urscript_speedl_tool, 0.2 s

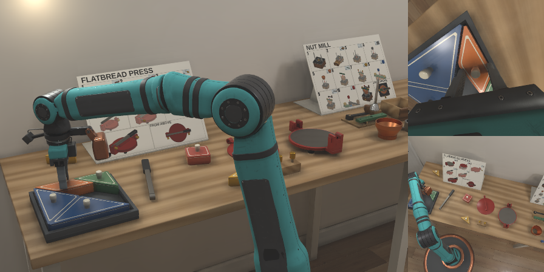R -413 673 1283, 0 100 0, -17 0 98, 46. Base. Camera 1593, -1 39 92, 100 2 0

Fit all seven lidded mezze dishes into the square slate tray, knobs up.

speedl(in_tool([0.000, -0.002, 0.000, 0.00, 0.00, 0.00]), a=5)
rq_move(148)
set_base([0.000, 0.000, 0.00])
